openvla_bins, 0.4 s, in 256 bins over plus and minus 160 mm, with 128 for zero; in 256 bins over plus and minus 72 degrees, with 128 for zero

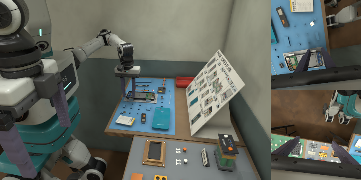R -183 113 388, 3 87 49, 14 -49 86, 128. L -36 26 1024, 3 87 49, -98 -8 19, 43. Base. Camera 568, -3 -87 -49

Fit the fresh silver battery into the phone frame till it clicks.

128 128 128 128 128 128 255 124 157 71 128 134 131 208 128 128 128
